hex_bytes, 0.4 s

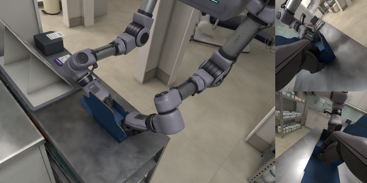R -32 672 604, 34 94 4, 69 -22 -69, 0, tips 15 41 123, 21 53 125, 5 53 125, -12 43 56, -28 40 51. L 71 673 478, -22 97 -4, 73 14 -67, 9, tips 15 -39 123, 22 -63 124, 5 -63 123, -11 -41 61, -27 -38 55. Base. Camera 697, 10 68 73, 99 -15 0

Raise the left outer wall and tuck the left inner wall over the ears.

800800800800800800FFF800800800800800800800800800800800800800800800800800800800800800FFF8008008008008008008008008007FD7DD7D37FD7E97D8800800800
